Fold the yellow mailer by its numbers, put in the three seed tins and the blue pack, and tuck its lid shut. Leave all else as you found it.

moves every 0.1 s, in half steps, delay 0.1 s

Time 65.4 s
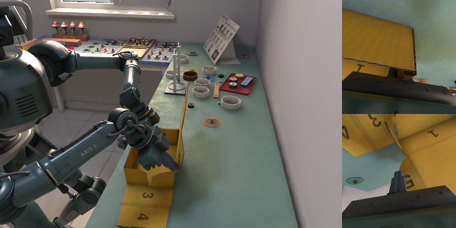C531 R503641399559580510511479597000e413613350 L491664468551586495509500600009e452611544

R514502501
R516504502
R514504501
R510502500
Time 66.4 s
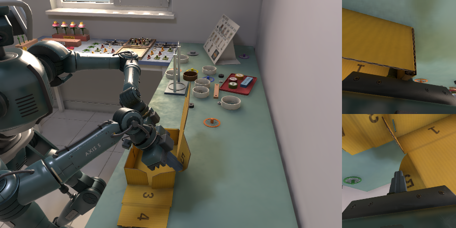C531 R505641399559580510511479597000e412613350 L491664468551586495508500600009e453611544

R406514461498496516500
R421526439496494528500e446486456
R441538419493494535500 L502526501
R460546408489494537500
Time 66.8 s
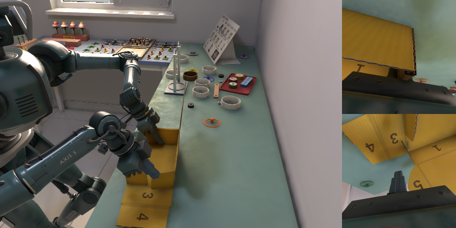C531 R486644389546588511510483598000e401611340 L491664468551586495509500600009e452611544

R480558409486496537500
R495570415483498535500
R502578438485498526500
R503576460488500516500
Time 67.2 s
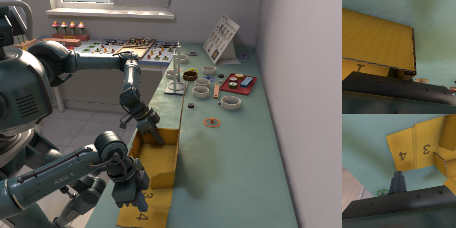C531 R482657370522598502510496599000e402613341 L491664468551586495509500600009e452611544

R503560480
R502542494
R502532501500500500500
R503524502
